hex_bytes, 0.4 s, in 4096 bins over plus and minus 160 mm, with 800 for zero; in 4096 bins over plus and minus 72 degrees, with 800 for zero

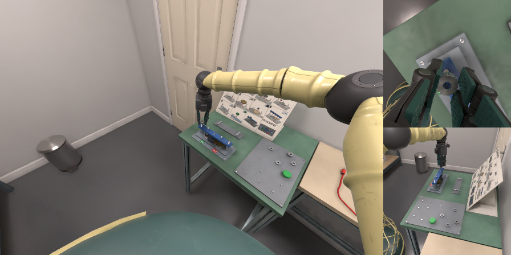R 60 525 618, 0 100 0, 100 0 -2, 22. Camera 641, 0 69 73, 100 0 0

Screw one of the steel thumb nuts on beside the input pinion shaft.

80B80381E800800800FFF
